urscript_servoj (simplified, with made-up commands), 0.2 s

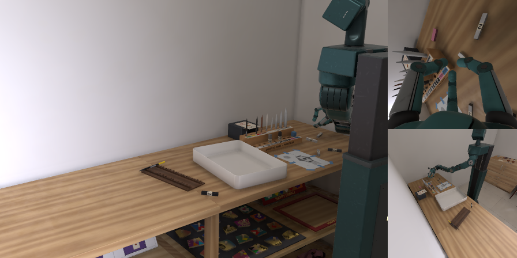R joints 59 53 45 81 -68 100, 575 -449 106, 69 10 -71, -71 -10 -70, 23, tips 0 -20 152, 17 10 152, -17 10 153. Torso joints 566. Base. Camera -958 1201 747, 82 -49 -30, -51 -86 0
servoj([1.0329, 0.9211, 0.7812, 1.4112, -1.1902, 1.7534])
rq_move(215)
set_thumb([0.000, -0.020, 0.152])
set_index([0.017, 0.010, 0.152])
set_middle([-0.017, 0.010, 0.153])
set_torso([0.566])
set_base([0.000, 0.000, 0.0000])

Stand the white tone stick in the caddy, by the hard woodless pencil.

servoj([1.0328, 0.9218, 0.7991, 1.4038, -1.1933, 1.7732])
set_index([0.017, 0.009, 0.152])
set_middle([-0.018, 0.010, 0.153])
set_torso([0.539])
set_base([0.000, 0.000, -0.0002])
